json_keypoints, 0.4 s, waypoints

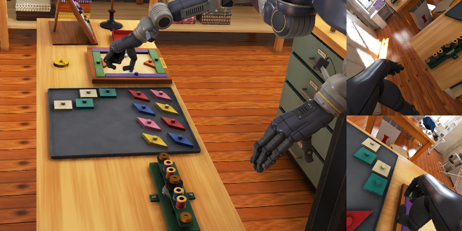R 541 -480 61, 6 -1 -100, 98 -19 6, 10, tips 18 29 106, 17 65 108, 6 43 73, -10 41 64, -22 40 57. L 336 347 251, 0 0 -100, -100 0 0, 96, tips 15 12 123, 21 -106 124, 4 -106 125, -13 -107 122, -28 -104 102. Base. Camera 812 1149 827, -25 -84 -49, -97 23 10
{"right": {"points": [534.6, -478.2, 180.7, 526.6, -476.8, 60.0, 556.0, -482.6, 61.7], "thumb": [17.5, 29.0, 106.4], "index": [17.5, 64.8, 108.0], "middle": [6.3, 43.3, 73.5], "ring": [-9.6, 41.2, 63.9], "little": [-21.7, 39.9, 57.0]}, "left": {"points": [335.9, 347.1, 371.2, 277.5, 346.8, 251.3, 393.5, 346.9, 251.0], "thumb": [15.0, 12.0, 123.1], "index": [21.1, -105.7, 124.2], "middle": [4.0, -106.2, 125.3], "ring": [-12.6, -106.9, 121.5], "little": [-28.2, -104.4, 102.2]}, "base": [0.0, 0.0, 0.000]}

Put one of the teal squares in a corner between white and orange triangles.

{"right": {"points": [577.2, -417.4, 167.1, 570.2, -415.9, 46.4, 599.8, -420.8, 48.3], "thumb": [17.4, 29.0, 106.4], "index": [17.4, 64.7, 108.0], "middle": [6.3, 43.5, 73.8], "ring": [-9.6, 40.2, 65.2], "little": [-21.7, 39.9, 59.0]}, "left": {"points": [335.4, 347.3, 371.4, 277.2, 347.0, 251.5, 393.2, 347.1, 251.3]}, "base": [0.0, -0.1, 0.000]}
